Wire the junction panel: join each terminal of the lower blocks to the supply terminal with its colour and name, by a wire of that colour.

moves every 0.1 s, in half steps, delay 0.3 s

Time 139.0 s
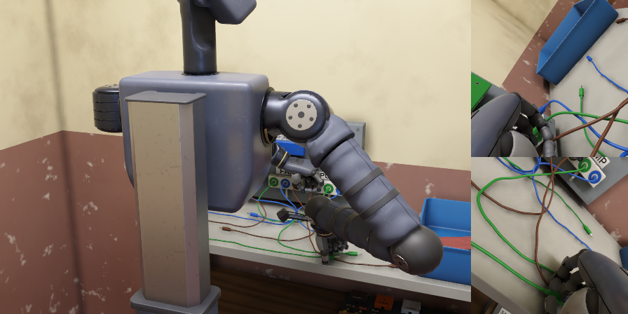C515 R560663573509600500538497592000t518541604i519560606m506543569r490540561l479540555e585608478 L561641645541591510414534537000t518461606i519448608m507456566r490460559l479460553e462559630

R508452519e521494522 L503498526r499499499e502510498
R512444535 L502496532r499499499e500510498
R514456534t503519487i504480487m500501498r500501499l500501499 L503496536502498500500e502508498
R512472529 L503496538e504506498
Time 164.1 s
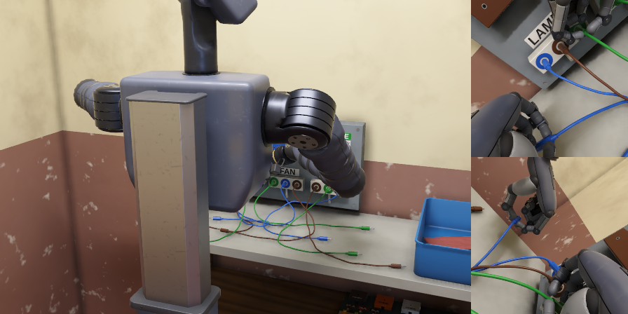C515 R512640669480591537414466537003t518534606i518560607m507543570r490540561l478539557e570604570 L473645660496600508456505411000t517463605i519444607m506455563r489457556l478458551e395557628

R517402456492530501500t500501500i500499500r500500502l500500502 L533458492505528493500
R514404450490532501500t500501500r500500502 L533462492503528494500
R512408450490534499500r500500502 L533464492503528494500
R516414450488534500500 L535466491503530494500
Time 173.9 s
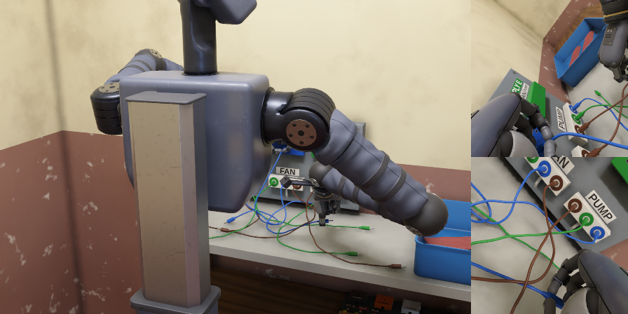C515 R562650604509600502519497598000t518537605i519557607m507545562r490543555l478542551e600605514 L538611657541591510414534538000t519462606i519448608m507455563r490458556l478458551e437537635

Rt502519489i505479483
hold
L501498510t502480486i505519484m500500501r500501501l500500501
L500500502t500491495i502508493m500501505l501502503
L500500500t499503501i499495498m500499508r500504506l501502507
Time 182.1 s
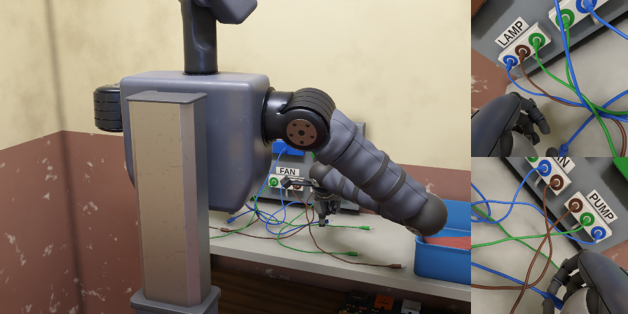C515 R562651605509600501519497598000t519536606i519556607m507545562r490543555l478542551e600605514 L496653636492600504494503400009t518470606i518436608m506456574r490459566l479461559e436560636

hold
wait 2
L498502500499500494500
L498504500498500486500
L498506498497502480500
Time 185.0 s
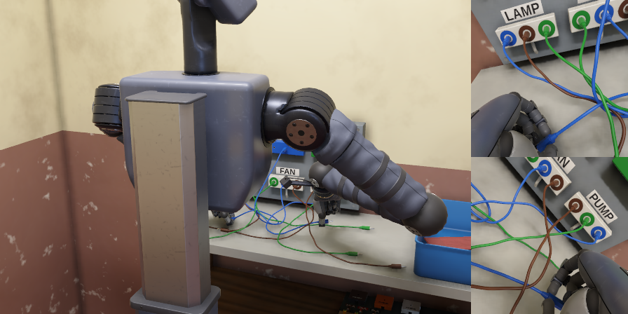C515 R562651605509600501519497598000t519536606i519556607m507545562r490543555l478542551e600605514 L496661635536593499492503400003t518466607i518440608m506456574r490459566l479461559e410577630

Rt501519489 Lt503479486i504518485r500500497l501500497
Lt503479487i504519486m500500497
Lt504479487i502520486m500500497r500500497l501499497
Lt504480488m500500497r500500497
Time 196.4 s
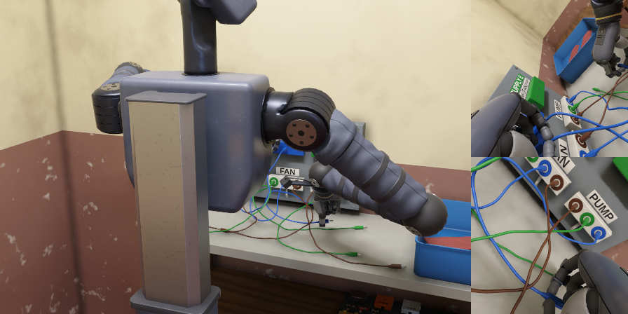C515 R562651605509600501519497598000t518536606i519556607m507545562r490543555l478542551e600605514 L528611660541591510414534537000t518462605i519448608m506456568r490460561l479460555e422546636

L505496522m500499497l500499498
L503496526r499499498
L504496528
L504496528
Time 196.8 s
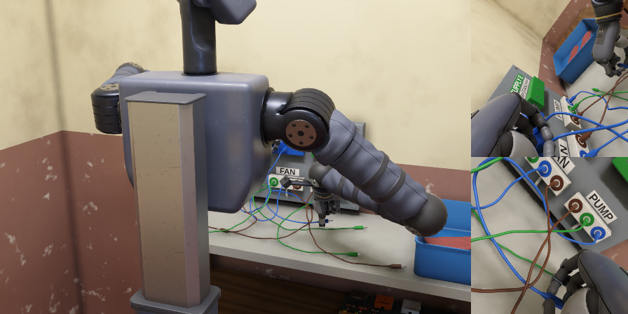C515 R561650604509600502519497598000t518536606i519556607m507545562r490543555l478542551e600605514 L528611661541591510414534538000t518462605i519448608m506456565r490459558l479460553e423547636

L503498526i505522482r500498499l500499500
L502498516
L501498510
hold
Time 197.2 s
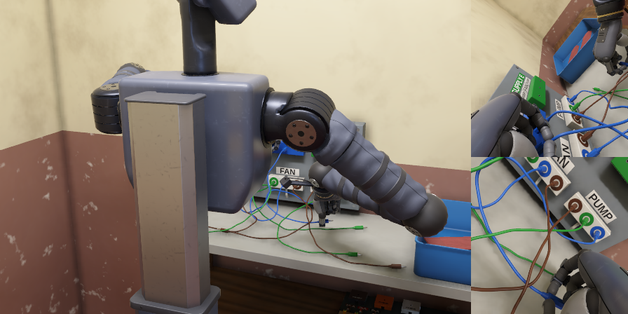C515 R562650604509600502519497598000t518536606i519556607m507545562r490543555l478542551e600605514 L529611662541591509414534538000t518462605i519448608m506455563r490459556l479459551e424547636

hold
L499498510
hold
hold
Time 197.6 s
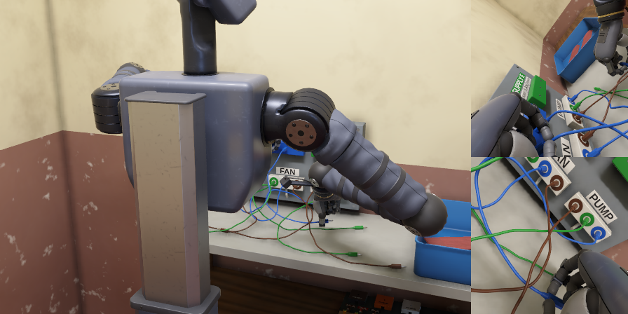C515 R562650605509600501519497598000t518536606i519556607m507545562r490543555l478542551e600605514 L529611662541591510414534537000t518462605i519448608m506455563r490457556l478459551e424547636

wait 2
R499496504500496500500 L498500502t503478485i505521483
R497490506502492502500 L498500498t501487492i502511491m500501504r500502502l500500501
R493484511504488501500 L498500496t500500499i500496498m500500507r500502506l501502506
R490478513504484501500 L498498496t499508501i498489499m500500506l501502505
R488474514504480501500 L489480493500496500500t499509502i498488500m500500506r500501505l500501503
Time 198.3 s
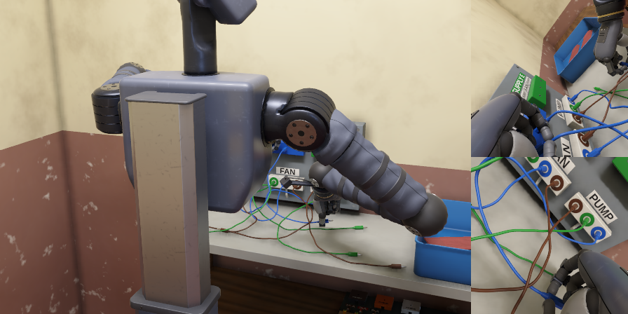C515 R562650605509600502518497598000t518536606i519556607m507545562r490543555l478542551e600605514 L529611662541591510414534537000t518462606i519448608m506455563r490457556l478459551e424547636

R488472516506478501500 L476464489498490502500t500509502m500501505l500500502
R488472516506476501500 L462464483496480502500t500503500i499497500r500500502
R488470516506476503500 L452476474494470503500m500500502r500500502
R488470518506478503500 L448484470493466505500i500501500r500500502l500500502
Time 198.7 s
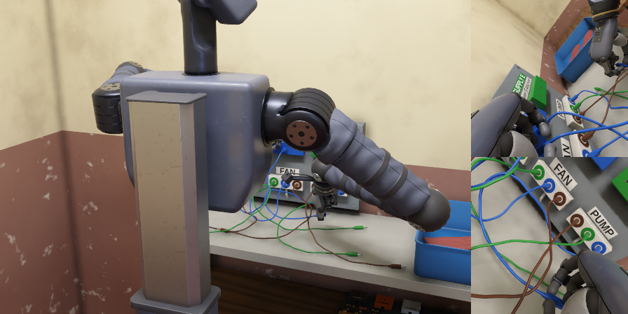C515 R560646608508600505507494600000t518536606i519556607m507545562r490543555l478542551e602603515 L528609661541591511413534536005t517467606i518439607m506456570r490459562l479460556e422545636

R488472518506478503500 L448490470493464505500t500499500r500500502
R488472516506478501500t503522485i504479485 L450498472493464505500
R488472516506478501500 L452508474493464505500
R488470518506478503500 L453518478493464505500
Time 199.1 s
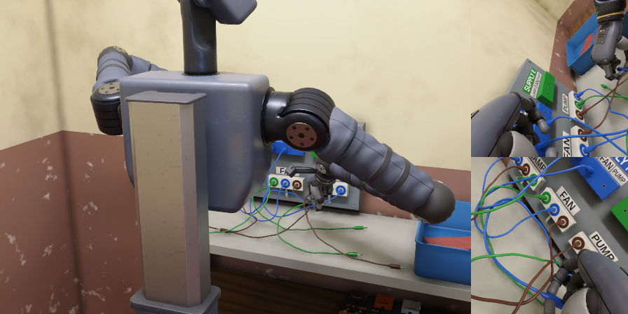C515 R557640612505599511490489599000t518536606i519556607m507545562r490543555l478542551e605599517 L518603656536592515407533517009t517470606i518436607m506457574r490460564l478460558e412533632

R488472518506478503500 L453526478493464505500
R488472518506478501500 L455530480493464505500
R488474520506478501500 L455532480493464505500e491496495
R486474520506476503500 L455534480493464505500e484514500
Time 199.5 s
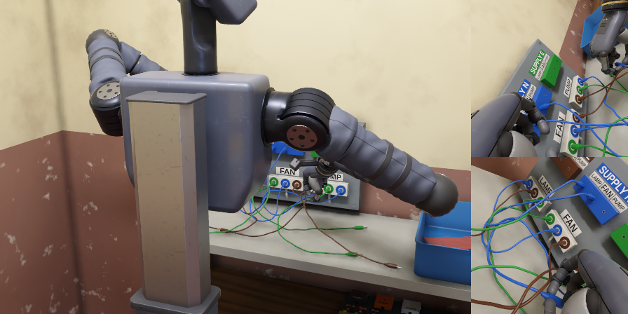C515 R554634615501599516474485595000t518537605i519556607m507545562r490543555l478542551e607595519 L507605651528594519405530489008t517470607i518436608m506456574r490459566l478460559e407522627

R484476520506476503500 L453536480493464505500e480524503
R484476520506478503500 L453534480493464505500e476532503
R485478522506478501500 L455532480493464505500e472544504
R483478522506478501500 L455532480493464505500e466554502
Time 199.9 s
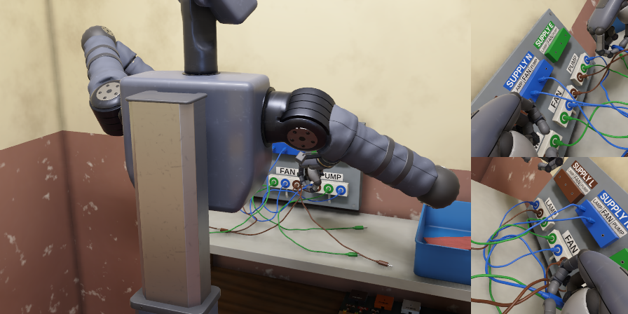C515 R552629619498598520460481590000t518537605i519556608m507545562r490543555l478542551e609592523 L498611647521596520410527465008t517470607i518436608m506456574r490459566l478460559e404521625

R483478522506478503500 L455532480495464505500e466560502
R483478522506478503500 L453534482495464505500e468566500
R485478522506478501500 L453534482493464505500e471568498
R485478522504478501500 L455534480493464505500e473564497
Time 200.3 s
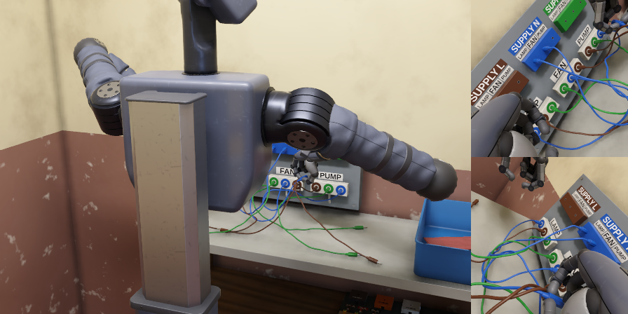C515 R548624624493597524446476580000t518537605i519556608m507545562r490543555l478542551e609590528 L488618643512597519422521441008t517470607i518436608m506456574r490459566l478460559e397530626

R483478524504476501500 L455534482493464505500e479564495
R483480524506476503500 L456538483493464505500e479568493
R485482526506478503500 L458544483493464505500e491560495
R492482535506478501500 L456556473493464505500e499564496
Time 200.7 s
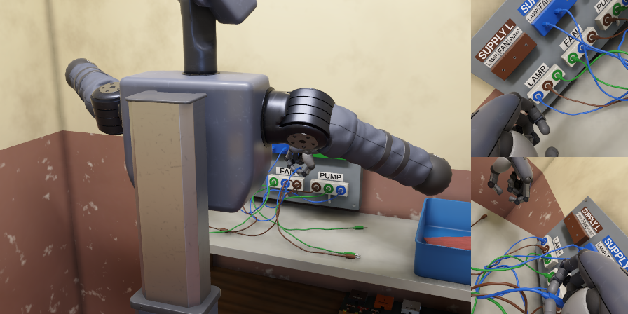C515 R544618629486595527432471568000t518537605i519556608m507545562r490543555l478542551e608589534 L476627638503599515443515419008t517470607i518436608m506456574r490459566l478460559e391544626

R498486545506478501500 L455566461495466505500e497568494
R502492550504482501500 L451572450495468505500e501564494
R504496548504486501500 L452570444494472503500e507556493
R505498538504490501500 L463558448496480502500e503550492
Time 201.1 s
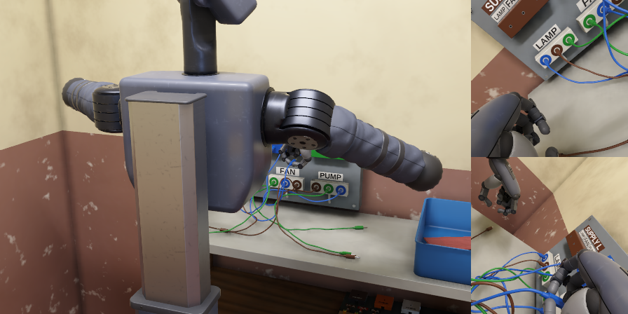C515 R541615635481594528423468555000t518537605i519556608m507545562r490543555l478542551e606589542 L467635634497599510464509407008t517470607i518436608m506456574r490459566l478460559e388558624

R503498524502494500500 L473540459498488502500e496542486
R504498512 L485520478498494502500
L495506493
L500500500500500500500
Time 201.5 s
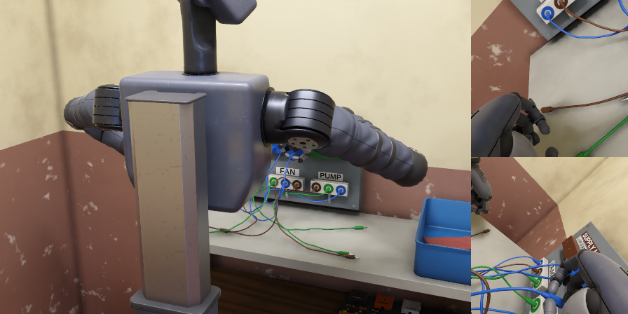C515 R541613646476593528417465543000t518537605i519556608m507545562r490543555l478542551e601590551 L456651622492600505487504401008t517470607i518436608m506456574r490459566l478460559e388570622

hold
hold
hold
hold
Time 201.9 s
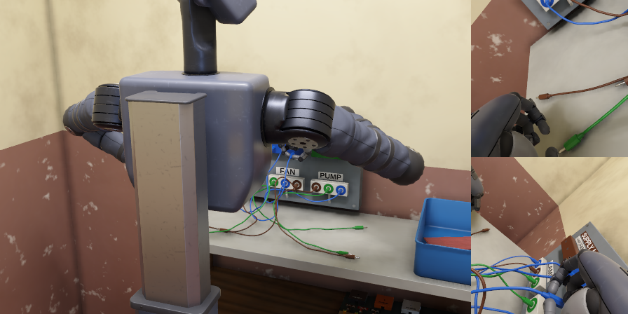C515 R542613647476593528416465542000t518537605i519556608m507545562r490543555l478542551e600590553 L454654619492600504489503401008t517470607i518436608m506456574r490459566l478460559e388573621

R500500498
R499498496
hold
hold
hold
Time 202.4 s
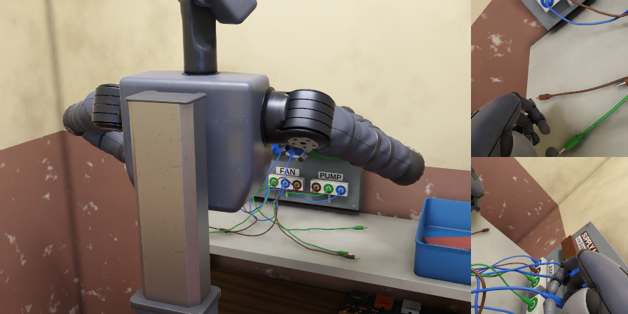C515 R542613647476593528416465542000t518537605i519556608m507545562r490543555l478542551e600590553 L454654619492600504489503401008t517470607i518436608m506456574r490459566l478460559e388573621

R506500513 L506512499500498500500
R511500527500502502500 L514524498500494500500
R514500532 L520534497500494500500
R514500532500502500500 L522540497500494500500
R509498525502502500500 L514536496
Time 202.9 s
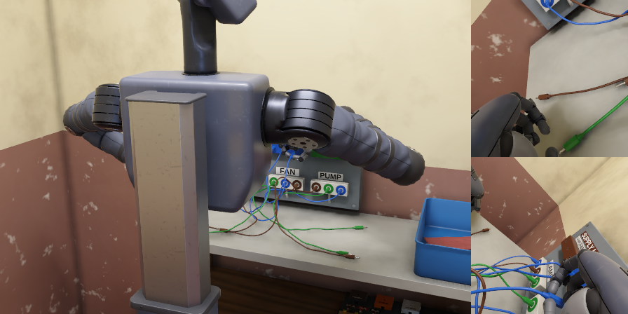C515 R542613648476593529416465542000t518537605i519556608m507545562r490543555l478542551e600590553 L455654619492600504490503401008t517470607i518436608m506456574r490459566l478460559e388574621

R506498515502502500500 L506528497500498500500
R505502509502502500500 L502516500
R505500507502502498500
R507496507504504498500
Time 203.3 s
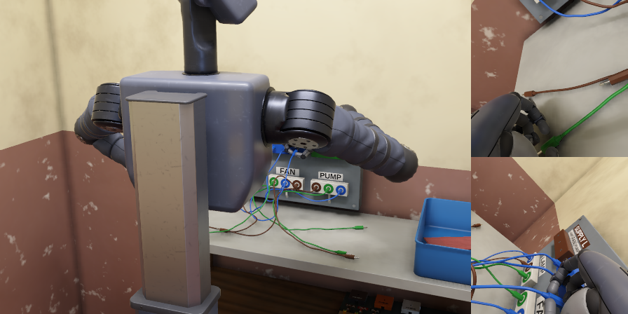C515 R545612654475592530417464543000t518537605i519556608m507545562r490543555l478542550e597589557 L458662619491600504494503400008t517470607i518436608m506456574r490459566l478460559e395581623

R509490507508504497500e509492495
R509488509508504497500e509492495 Li500500501e504496503
R509492511506502497500t503522485i505477483e504494499 Lt501500501
R509494509504502499500
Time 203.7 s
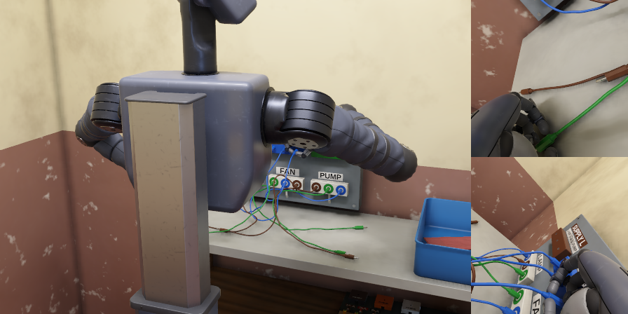C515 R545612655477592531417465543000t518537605i519556608m507545562r490543555l478542550e597589557 L459664618492600504495503400008t517470606i518436607m506456574r490459566l478460559e395582622

Lt502500501
hold
hold
hold
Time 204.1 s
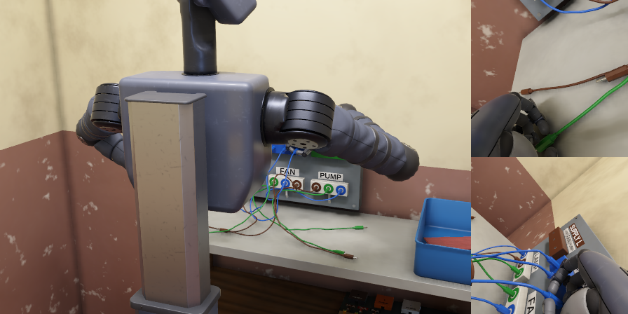C515 R546611656479591535417464543000t518537605i519557609m507545562r490543555l478542550e598589557 L459664618492600504494503400008t517470606i518437607m506456574r490459566l478460559e396581623

Lt501501501
R504496503t501512493i503487492 Lt500495501i500504501
R500498500t501500500i500499500 Lt500495500
R498500498t500498500i500501500 Li500505500
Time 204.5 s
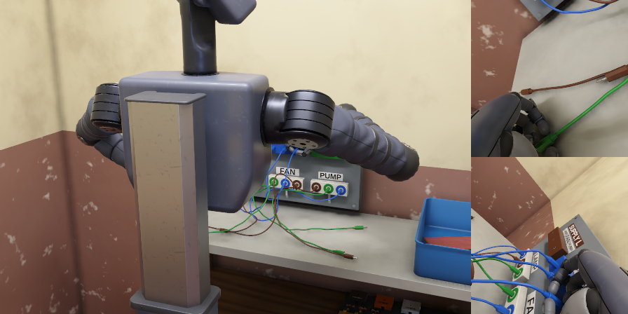C515 R546611656479591536417464543000t518537605i519557609m507545562r490543555l478542550e598589557 L459664618492600504494503400008t517469606i518437607m506456574r490459566l478460559e396581623

Rt500498500i500503500 Li500505500
R498502496500498500500t500497499i500504499 Lt500503500i500500501
R497502490502494498500t501496501 L498504498t501494496i501507496m500500499r500500499l501500499
R494500487503492496500t501497500i500503500 Lt502485491i503514491m500500497r500500497l501500498
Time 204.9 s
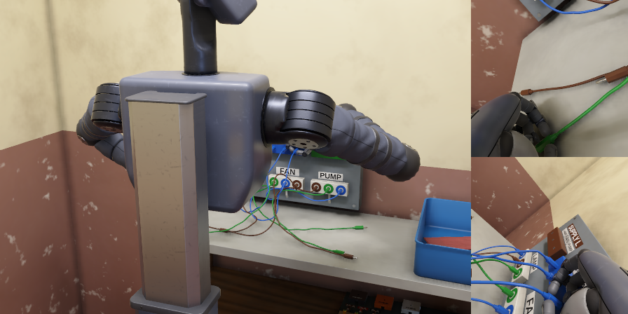C515 R546611656479591536417464543002t518535606i518558609m507545562r490543555l478542550e599589556 L459664619492600504494503400002t517465606i518440607m507456574r490459566l478460559e396581623

R494498487503490496500t500500501m500499504r500499502l500499501 Lt503478487i504519487
R496498488501492496500t499501500m500499506r500498506l501498505 Lt503481488m500500497r500500497l501500497
Ri499500499m499500507r500498504l501499504 Lt503481489i504520487m500500497r500500497
Rm499500506r500498506l500500505 Lm500500497l500500498
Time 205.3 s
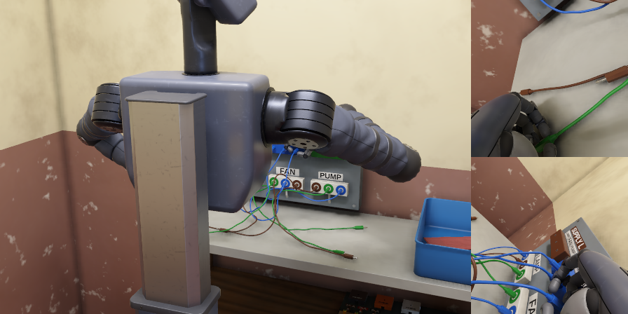C515 R545611654479591537415465540008t518531606i518562608m507545562r490543555l478542550e599589555 L459664619492600504494503400000t517464604i519443606m507456573r490459565l479460558e396581623

Rm500500505r500499505l500499504 Lm500500497r500500497l500500498
Rm500500502l501499504 Lm500500497l500500498
Rt500505500i501495500m500500503r500500503l501499503 L500494500
L500478500m500500497r500499497l500499498
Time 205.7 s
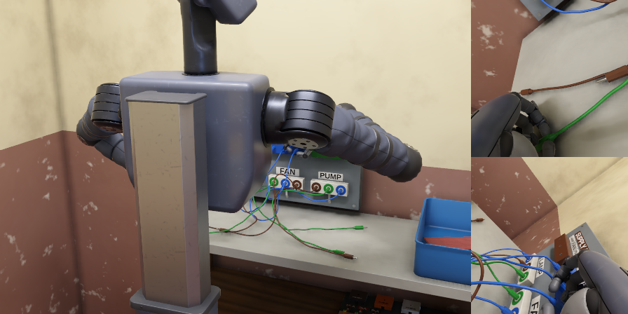C515 R545611653480591537413466537007t518532606i518562608m506544569r490541560l478540554e599589555 L459664619492600504494503400000t518462604i519442606m507456569r490460561l479460555e396581623

Rt500504500i501495500 L504458512
Ri500495500m500500501 L509446525
Ri500495500 L514448532i504521486m500499498r499499499l500499499e497464510
Rt500501500i500495500 L512460529e501468510
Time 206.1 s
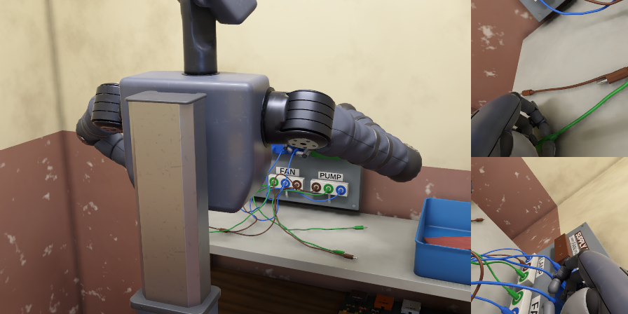C515 R545611653480591536413466537002t517535606i518559608m506544573r490540566l479539559e599589555 L459662619491600503494503400000t517462604i519443607m507456566r490459559l479460553e395581623

R502500504t500502500i501496500 L508476519
R505500507t500499500i500500499 Li504520485r500498499
R507500511t501508495i502491494m500500499r500500499l500500499
R510500515t502517489i504483488m500500497r500500497l500500497
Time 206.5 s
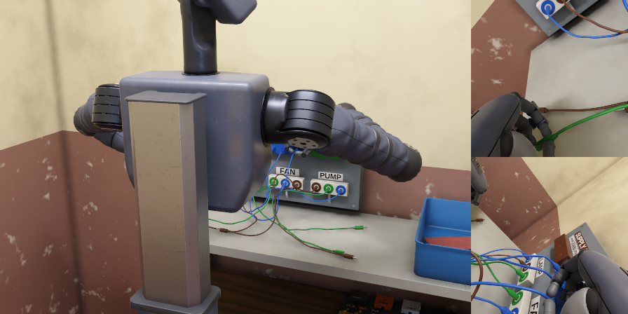C515 R545611653480591537413466537000t517537606i519554608m506544574r490540566l479539559e599589555 L461652625491600504494503400000t517462604i519443607m507455563r490458557l478459551e394574625

R510500515t503523484i505477483l501500497
R512498517m500500497r500500497
R514498516m500500497r500500497l501501497
Rm500500497
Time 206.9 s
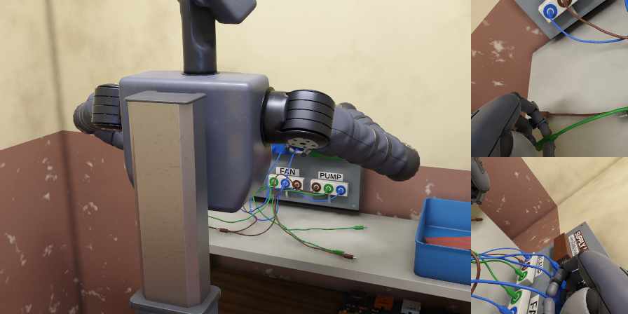C515 R545611654479591536413466536000t519538605i520553608m506544573r490540565l479539558e598589556 L461650625491600504494503400000t517462605i519443607m507455563r490457556l478458551e394573625

R511498511t502522485m500500497r500500497
R507498507m500500497r500500497l500500498
R505498505
Rm500500497r500501498l500501498
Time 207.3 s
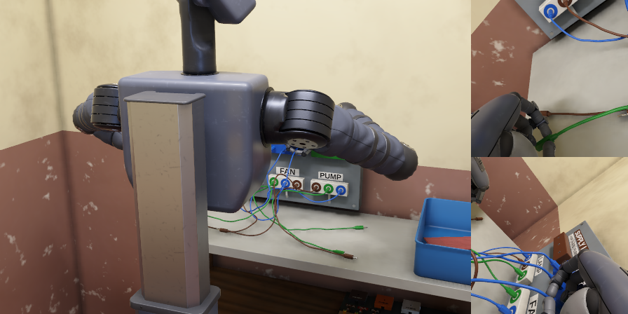C515 R545611655479591536413466536000t519539605i519552608m506544570r490540561l479539555e598588557 L461650625491600504494503400000t517462605i519443607m507455563r490457556l478458551e394573625

hold
hold
R502498502t502520487i505481485 L509490505500506498500
R500500498t500510495i502492493m500500502r499499502l500500502 L517478510502514498500
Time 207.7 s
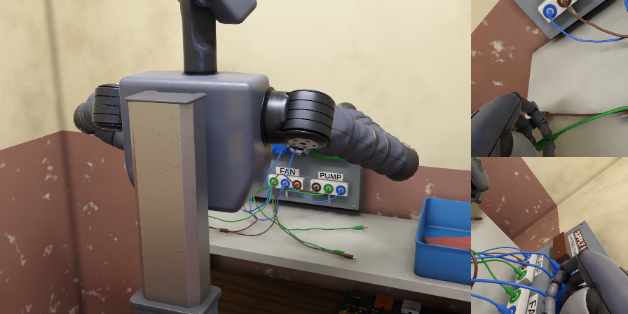C515 R545611655480591536413466536000t519539605i519552608m506544565r491541558l479540552e598589557 L462650625491600504494503400000t517462605i519443607m507455563r490457556l478458551e394573625

R499500496t499497500i499506499m500500505r499499506l500499505 L528466515504522498500
R499498496t499492502i499511500m500500509l500499504 L535460518503528496500
R503484490500504500500t499490503i498511500r500500504 L537454520505530495500
R508470481498508500500t500492502i499508501m500500505r500500502l500500502 L537450520505530495500t504482489i505521484e495460505
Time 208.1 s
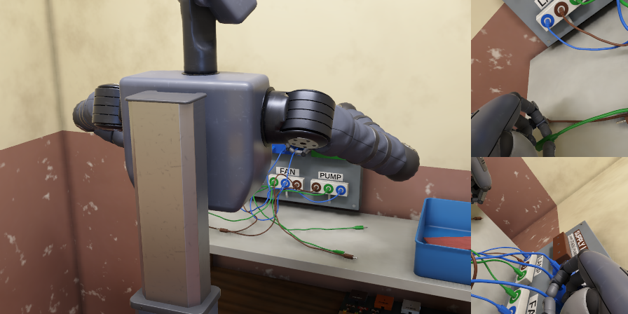C515 R545611655480591537413466537000t519538605i519552608m506544565r490541558l479541552e598589557 L463648626493600504490504401000t517462605i519443607m507455563r490457556l478458551e394571625

R512468466496516501500t500498499i500502500r500500502 L539450519505532495500
R514474454494524503500r500500502l500500502 L541450519503532494500
R515482444494528503500t500501499 L541450519503532494500
R517488441492532501500 L539452519505532495500
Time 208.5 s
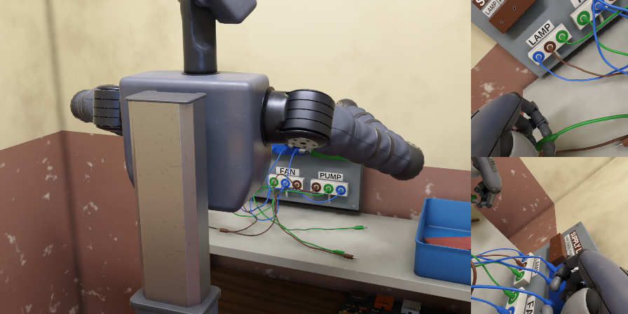C515 R546607652481591537415466541010t517529608i518565608m507544574r490540564l478540557e600587554 L472637631497600510466508406000t518463605i519443607m507455563r490457556l478458551e392564626

R517498441490534501500l501500501 L539452519505532495500
R517506445492534503500 L539454519505532493500e496464501
R520516449492534503500 L540458517503532494500
R522522451490534501500l500499501 L544462515503532496500
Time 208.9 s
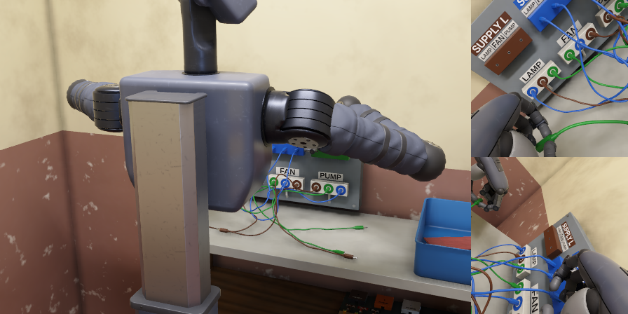C515 R550603640489593535427468560009t518530606i518564608m507544574r490540566l478540559e608584542 L481627635504599513445513418000t519463605i519443607m507455563r490457556l478458551e390557626

R522526451490534501500 L550466512505532495500
R522530453492532501500 L553472507505532495500
R524534453492532501500 L557480503503530494500
R524534453490534501500 L560484498503530494500
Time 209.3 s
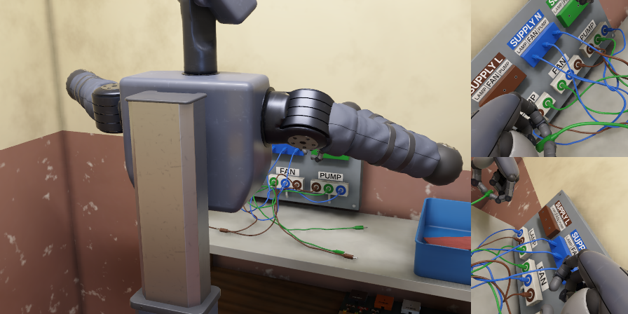C515 R555607628496595532445471579009t517530606i518564608m507544574r490540566l479539560e612582530 L491618639511598514427517434000t519463605i519443607m507455563r490457556l478458551e391550626

R524534455490534503500 L560488496505532495500e540482517
R524534455490534503500 L562492496505532495500e549478518
R524534453492534501500 L564494496505532493500
R524532453492534501500 L566492494505532493500
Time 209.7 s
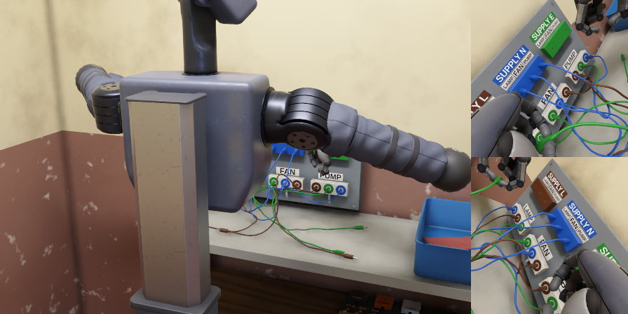C515 R559614619501596527464475590009t517530606i518564608m507544574r490540566l479539560e614582519 L502614639517598514416522451000t519463605i519443607m507455563r490457556l478458551e397547629

R525532457490534501500 L564492494503532496500
R527534460490534501500 L564492496503532496500
R532534464492534501500 L566492496505532495500
R532536468492534501500e500498486 L566492496505530493500t501482489i505520483
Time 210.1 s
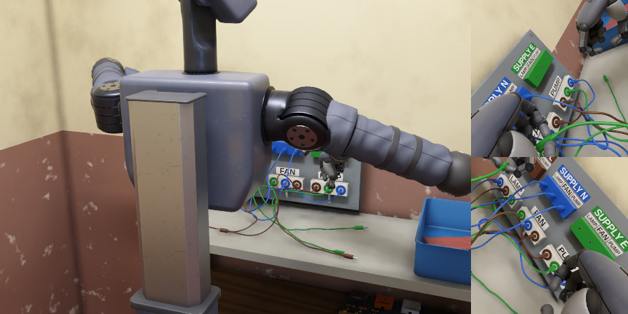C515 R565622607506598519491481598009t517530606i518564608m507544574r490540566l479539560e614581510 L518612638525596512407527476000t519463605i519443607m507455563r490457556l478458551e408543633

R532540466490532501500 L564492496505530493500
R529546460490532501500 L564494496503532496500
R522556451492532499500 L566494498503532496500
R515566442492532499500 L570496499505530495500
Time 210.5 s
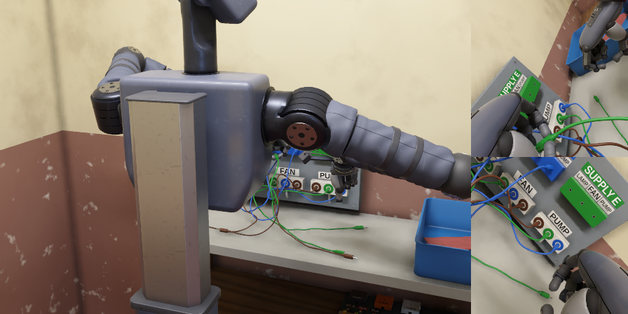C515 R572630599508599511517488598009t517530606i518564608m507544574r490540566l479539560e613581506 L533610637531595509405531500000t518463605i519443607m507455563r490457556l478458551e423535634

R504572433492528501500 L574506509503526496500e591504486
R495572432494524501500 L573514519503524496500e580532492
R493558442496518501500 L557516519502518498500e558538495
R491540459496510501500 L536512516502510498500e536532497
